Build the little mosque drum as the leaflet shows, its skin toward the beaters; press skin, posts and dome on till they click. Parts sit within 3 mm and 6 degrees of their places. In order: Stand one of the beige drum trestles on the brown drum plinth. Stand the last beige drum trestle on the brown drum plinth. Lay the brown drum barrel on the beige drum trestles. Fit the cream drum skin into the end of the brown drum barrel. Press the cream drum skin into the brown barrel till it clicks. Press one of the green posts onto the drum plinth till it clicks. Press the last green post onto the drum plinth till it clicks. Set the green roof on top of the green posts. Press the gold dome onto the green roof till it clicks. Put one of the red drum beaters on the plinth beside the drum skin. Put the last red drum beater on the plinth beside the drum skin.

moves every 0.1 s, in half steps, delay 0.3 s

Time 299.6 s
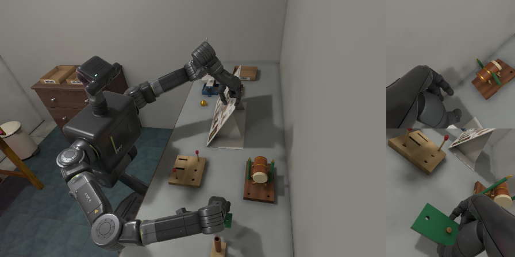C541 R490710362501600504522495597032t515514624i515577625m507544569r490540561l479540555e412670330 L517646448500600499407500537016t515475624i515431626m506457574r490460566l479461560e481643521

R417444480522500496500m500500497r500501497l500501498
R403466474526500495500
R396488472528500496500e393518460
R397502473526500497500m500501498r500501499l500501499
R404508476526500495500
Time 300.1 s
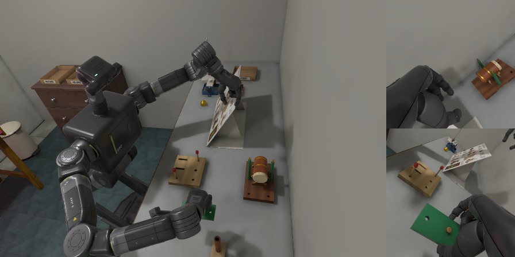C541 R469692357506597523522477595032t515514624i516577625m507544565r490541557l479541552e393669320 L517646448500600499407500537016t515475624i515431626m506457574r490460566l479461560e481643521

R417510480522500496500
R435512485518500497500r499501499
R460508493512498499500
R483502499
hold
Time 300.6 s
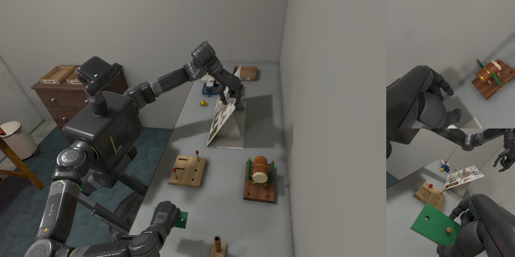C541 R449694353510591539521459589032t515514624i516577625m507545563r490542556l478542551e368672315 L517646448500600499407500537016t515475624i515431626m506457574r490460566l479461560e481643521

hold
hold
hold
L497498503500498500500
L499498502
hold
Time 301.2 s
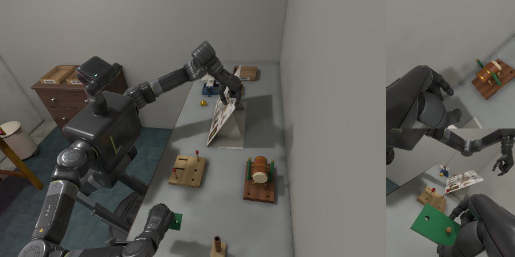C541 R447695352510590542520457588032t515514624i516577625m507545563r490542556l478542551e366672314 L517646448500600500407500537016t515475624i515431626m506457574r490460566l479461560e481643521

hold
R499498502
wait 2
B500501503
B501505512
B501511526
B501517540
B502521551
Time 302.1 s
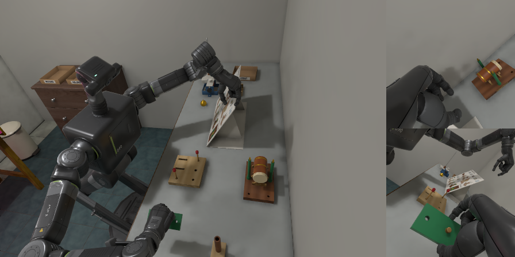C541 R448695353509590542519457588032t515514624i516577625m507545563r490542556l478542551e368672315 L517646449500600500407500536016t515475624i515431626m506457574r490460566l479461560e481643523

R500496506 B502525560
B502529569
B501531574
B501531575
B501530573
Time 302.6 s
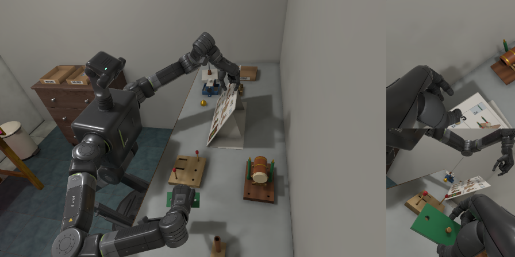C541 R469695378502590543503457590032t515514624i516577625m507545563r490542556l478542551e401672328 L520646485500600500402500518016t515475624i515431626m506457574r490460566l479461560e469643554

B502528569
B502526564
B501523554
B501518543
B501513532
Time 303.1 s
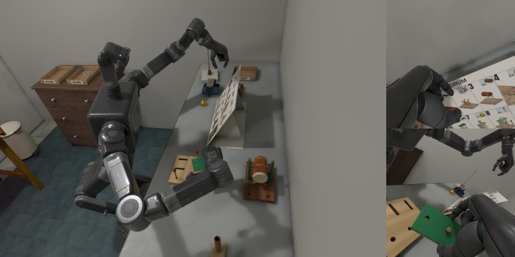C541 R491695423490590541478457588032t515514624i516577625m507545563r490542556l478542551e438672355 L511646539500600500400500491016t515475624i515431626m506457574r490460566l479461560e444643591

B501507517
hold
hold
hold
hold
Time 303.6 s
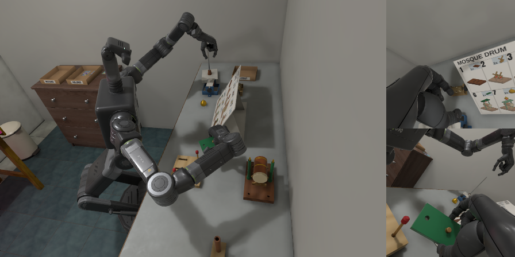C541 R497695445485591540468458585032t515514624i516577625m507545563r490542556l478542551e450672367 L502646563500600499402500479016t515475624i515431626m506457574r490460566l479461560e432643603

hold
R511482495496504499500
R526466482491510498500
R543450469487516499500
R555444461483522499500
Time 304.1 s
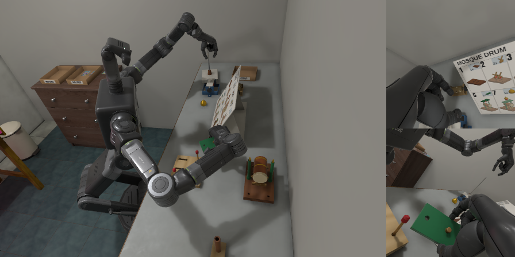C541 R497695443485590540468457585032t515514624i516577625m507545563r490542556l478542551e450672367 L502646562500600500402500479016t515475624i515431626m506457574r490460566l479461560e432643602

R566448456480526497500
R572460452479528498500
R577474449477528498500
R577488449477528498500
R577498449477528498500e527472528
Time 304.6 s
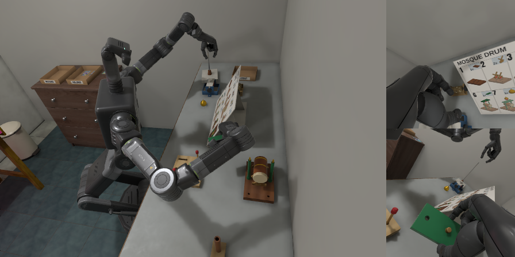C541 R512683433492595529484470594032t515514624i516577625m507545563r490542556l478542551e456666371 L502646562500600500402500479016t515475624i515431626m506457574r490460566l479461560e432643602

R577506449476530496500
R573512450476528496500
R568518453479526498500
R551514467484518496500
R532510480489512497500
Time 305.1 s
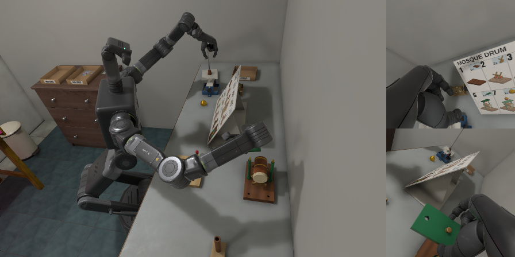C541 R532682419498599511509489599032t515514624i516577625m507545563r490542556l478542551e464660379 L502646562500600500402500479016t515475624i515431626m506457574r490460566l479461560e432643602

R518506489493506498500
R509502493495504497500
R503500497
R500498500498502499500
hold
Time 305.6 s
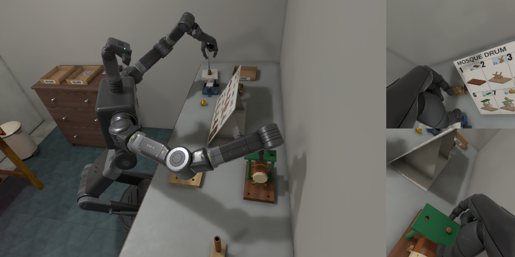C541 R543686411499600501522499598032t515514624i516577625m507545563r490542556l478542551e468658384 L502646562500600500402500479016t515475624i515431626m506457574r490460566l479461560e432643602

hold
hold
hold
R498508501
R498516501
R498520501
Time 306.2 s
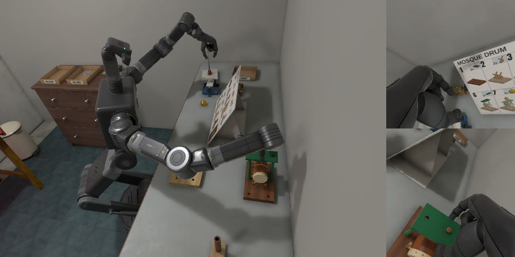C541 R544686411500600499523501597032t515514624i516577625m507545563r490542556l478542551e468658384 L502646562500600500402500479016t515475624i515431626m506457574r490460566l479461560e432643602

R498518501
R496516501
R496514501
hold
hold
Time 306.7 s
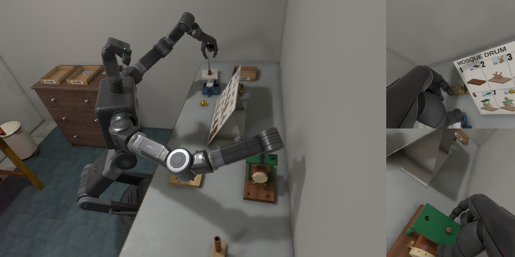C541 R544691411500600499523501597032t515514624i516577625m507545563r490542556l478542551e467661383 L502646562500600500402500479016t515475624i515431626m506457574r490460566l479461560e432643602

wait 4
R497496503
hold
hold
hold
Rt501509499i501491499
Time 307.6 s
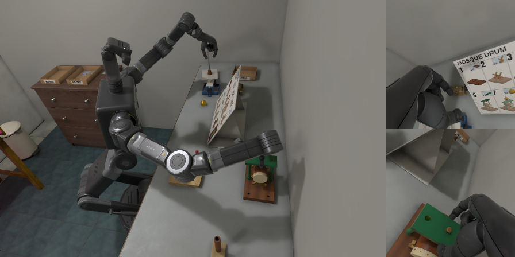C541 R544692411500600499523500597032t515514624i516577625m507545563r490542556l478542551e467661382 L502646562500600500402500479016t515475624i515431626m506457574r490460566l479461560e432643602

Rt500499500i500499500
Ri500501500
Rt500499500i500502500
Rt500499500i500502500
Rt500498500i500502500
Rt500493500i500508500m500499504r500500503l500499501
Rt500494500m500498507r500499504l501498505
Rm500498507r501497504l500499504
Rt500499500m500500506r500499505l500499503
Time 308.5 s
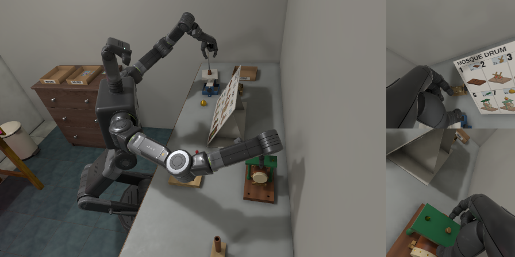C541 R544692411500600499523500597040t515509624i515582625m507544564r490542557l478541551e467661382 L502646562500600500402500479016t515475624i515431626m506457574r490460566l479461560e432643602

R499486502m500501504r500499505l500500502
R499470502
R498458501m499500502l501500502
R496456501r500500502
R496464501m500500501l500500502
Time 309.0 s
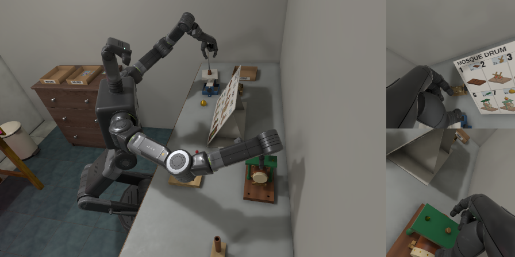C541 R544691411500600500523500597046t515505624i516588625m507543573r490540564l478540556e468660383 L502646562500600500402500479016t515475624i515431626m506457574r490460566l479461560e432643602

hold
R499494502501500502500l500500501
hold
hold
R489484520t500502500i499497500 L492488523
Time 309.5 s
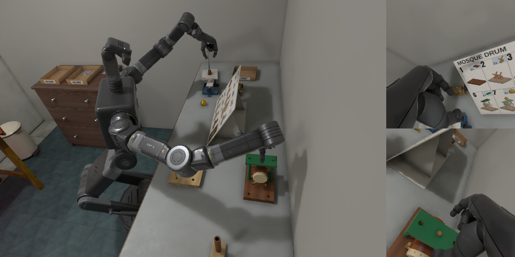C541 R544683411500600500523500597046t515505624i516588625m506543574r490540566l478540559e469657385 L502646562500600500402500479016t515475624i515431626m506457574r490460566l479461560e432643602

R481468543t500505500i499496500e491490492 L487478548
R472450568i500496500 L480466574
R467440582499498498500i500497500 L477464586
R466436591t501508500i501491500m500500498r500501498l501500499 L480468576
R464436593500498500500t500501500i500498500m500500499r500500499l501499500 L485476556500502500500
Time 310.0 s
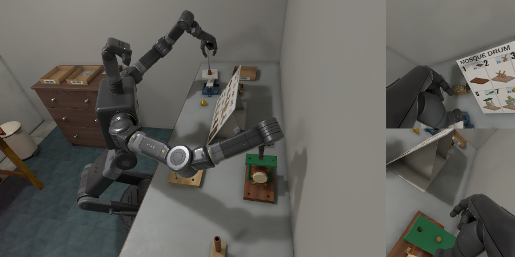C541 R541678419499600500523500597040t515509624i515584625m506543574r490540566l478540559e468656384 L500642570500600500402500479016t515475624i515431626m506457574r490460566l479461560e429643605

R464438592t500499500i500502500m500500501 L491486527
R464440593m500500501r500500501l500500501e514474527
R463450596502498499500i500503500e517472530 L498498499
R460458601e515476531
R458470606500498500500e516482535 L498498501
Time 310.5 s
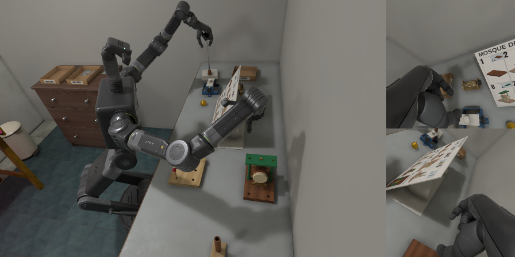C541 R532663443500600499522501598037t515511624i515582625m506543574r490540566l479539559e470651388 L498637582500600499402500480016t515475624i515431626m506457574r490460566l479461560e424642608

R458482608501498502500e520488540
R459490610e521492544
R458496608502498499500e522490548
R458496608501496498500e518486549
R456498608
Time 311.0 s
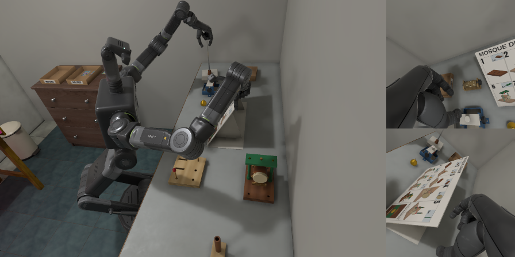C541 R523656467500600499520501598038t515510624i515583625m506543574r490540566l479539560e475646398 L498638582500600500402500480016t515475624i515431626m506457574r490460566l479461560e424642608

R458498608
R458498608500498500500
R459498605
R458498606502498499500e511484576
R458504608502498499500e508486579
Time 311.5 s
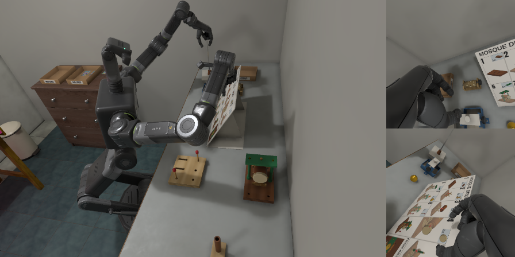C541 R513656496500600499518501598038t515510624i515583625m506543574r490540566l479539560e480642413 L498637582500600500402500480016t515475624i515431626m506457574r490460566l479461560e424642608

R459510603e504490578 Le498496499
R462526598502498499500e503498576
R462540594
R465566583
R471580573500498500500
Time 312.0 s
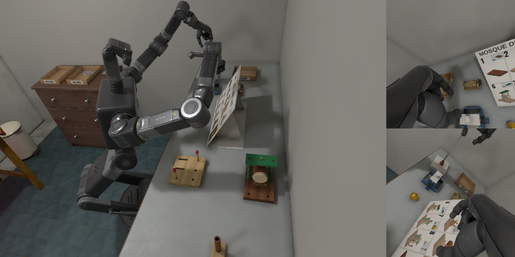C541 R503658524500600499516501599038t515510624i515583625m506543574r490540566l479539560e481639433 L498638583500600500402500480016t515475624i515431626m506457574r490460566l479461560e424641608

R473586566
R475590563e500540544
R473590560e498538544
R473592560502498499500e495542549
R476590561
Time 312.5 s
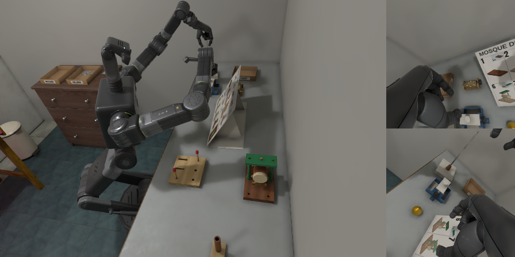C541 R495677545500600499515501599038t515510624i515583625m506543574r490540566l479539560e482648448 L498638583500600500402500480016t515475624i515431626m506457574r490460566l479461560e424641608

R475590559
R475590559
R478582554
R481566543
R486548531501498498500
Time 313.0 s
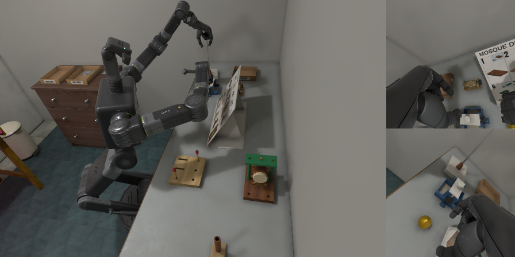C541 R489702562500600499514501599038t515510624i515583625m506543574r490540566l479539560e480660462 L498638583500600500402500480016t515475624i515431626m506457574r490460566l479461560e424641608

R492522515
hold
hold
hold
hold
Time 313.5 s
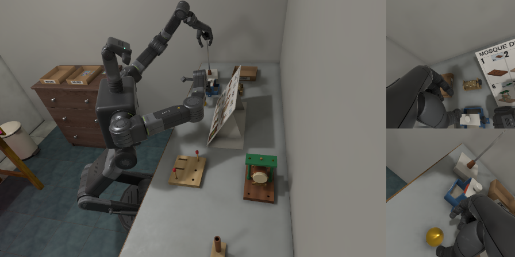C541 R485715571500600500513500599038t515510624i515583625m506543574r490540566l479539560e476666469 L498638583500600500402500480016t515475624i515431626m506457574r490460566l479461560e424641608

hold
R499498496
R500498494
hold
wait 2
R499514496e499502502
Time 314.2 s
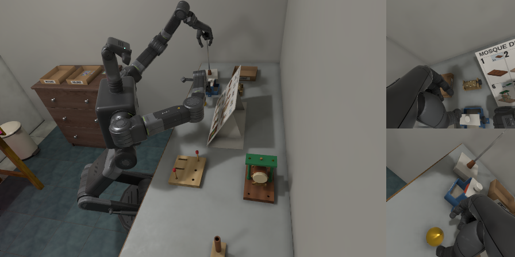C541 R486715570501600500513500599038t515510624i515583625m506543574r490540566l479539560e477666468 L498638583500600500402500480016t515475624i515431626m506457574r490460566l479461560e424641608

R499530496
R499544496
R499550496501500502500t500503500i500497500
R499546496t500505500i500495500
R501534496t500505500i500495500
R499516496t500504500i500495500
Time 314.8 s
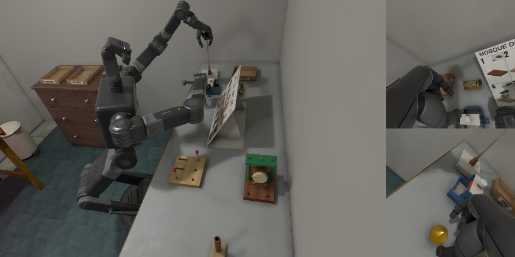C541 R486722570500600500513500599038t515510624i515583625m506543574r490540566l479539560e476670468 L498638583500600500402500480016t515475624i515431626m506457574r490460566l479461560e424641608

R499504496t500504500i500495500
Ri500495500
Rt500504500i500495500
Rt500504500i500495500
Rt500504500i500495500
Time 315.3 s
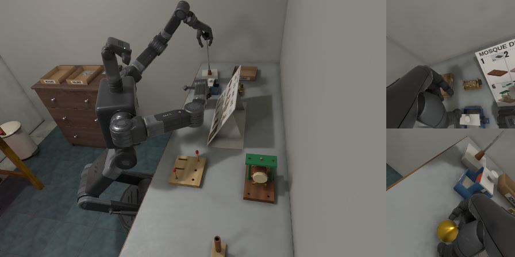C541 R486729570500600500513500599027t515517624i515575626m506543574r490540566l479539560e476673468 L498637583500600500402500480016t515475624i515431626m506457574r490460566l479461560e424641608

Rt500504499i500495499
Rt501512498i502487497m500500497r500500497l500500498
Rt502520495i503480494
R498484499t502522495i503480494m500500497r500500497l501500497
R498464499t501523494i502479494m500500497r500500497
R501440489m500500497r500500497l501501498e508464491
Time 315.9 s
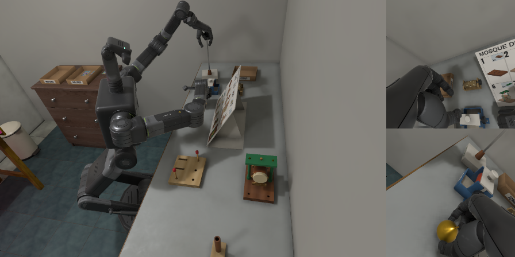C541 R486729570500600500513500599022t515520624i516570625m506544572r490540564l478539558e476673468 L498638583500600500402500480016t515475624i515431626m506457574r490460566l479461560e424641608

R507420475500502500500m500500497r500500497l501500498
R514410461t502522495m500500497r500500497l500500498
R516406448
R518402441m500500497r500501497l500500498
R518402441e513450452
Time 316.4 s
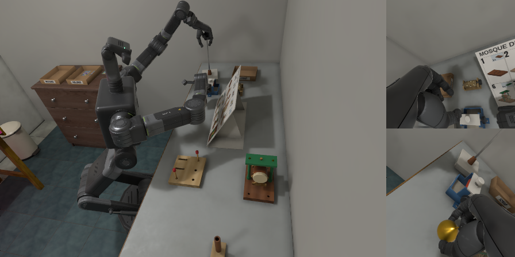C541 R487713566500600500514500599021t515521624i515570625m507544567r490540560l479540554e479665463 L497637583500600499402500480016t515475624i515431626m506457574r490460566l479461560e424641608

R519404443500502500500e510448454
R519402443m500501498r499501499l500501499e506452455
R519404443e503454460
R519404443
R520404440r500501499l500501499
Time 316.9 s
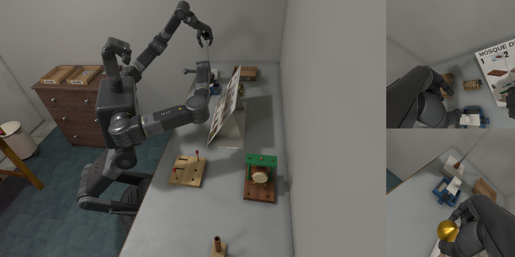C541 R493686550500600501515499599022t515521624i515570625m507544564r490541557l479540552e482652449 L498637583500600500402500480016t515475624i515431626m506457574r490460566l479461560e424641608

R520404438500502500500
R522410433
R524418424
R529434413e495474445
R533454403499502502500
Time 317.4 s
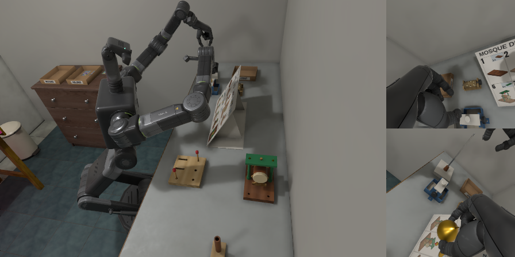C541 R498664536500600501516499599022t515521624i515570625m507545563r490542556l478542551e482642439 L498637583500600500402500480016t515475624i515431626m506457574r490460566l479461560e424641608

R537472396
R536486394500502500500
R536494394
R536496392500502500500e487510427
R536498392
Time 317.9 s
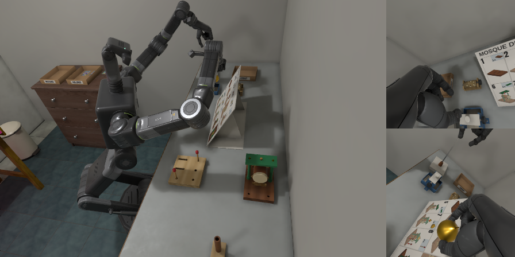C541 R508654508500600501517499599022t515521624i515570625m507545563r490542556l478542551e481640421 L498638582500600500402500480016t515475624i515431626m506457574r490460566l479461560e424641608

R536498394500502500500
R536502394498502501500
R538498393498502501500
R538498393500502500500
R536498392500502500500e481508456
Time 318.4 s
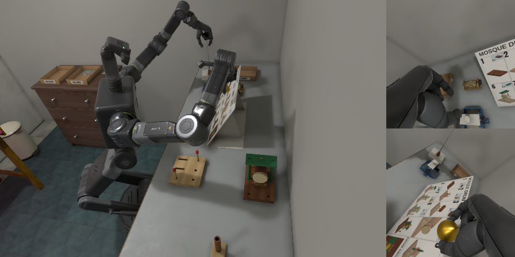C541 R517654483500600501518499598022t515521624i515570625m507545563r490542556l478542551e477644404 L497638582500600500402500480016t515475624i515431626m506457574r490460566l479461560e423641609

R536506392e477506457
R536514394498502501500
R535524398
R532540401500502500500
R532548408500502500500
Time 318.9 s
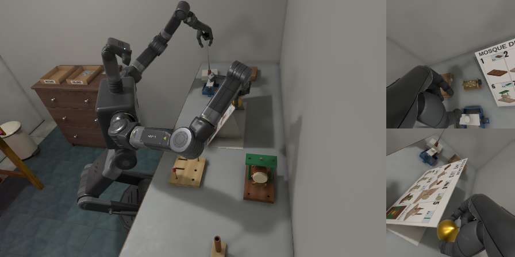C541 R527655456500600501520499598022t515521624i515570625m507545563r490542556l478542551e472646392 L498637582500600500402500480016t515475624i515431626m506457574r490460566l479461560e424641608

R530556410
R529562413498502499500
R530564415e488518481
R528562417500502500500
R527562419500502500500
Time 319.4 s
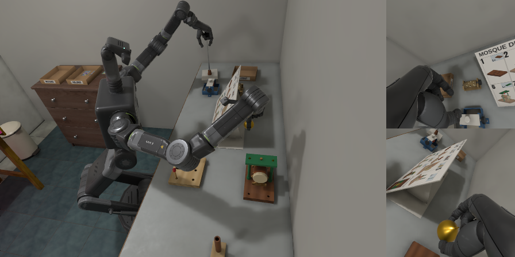C541 R536669431499600500521500598022t515521624i515570625m507545563r490542556l478542551e468654385 L498637582500600500402500480016t515475624i515431626m506457574r490460566l479461560e424641608

R521552434
R514534454
R507516475
R502508487
R500504494
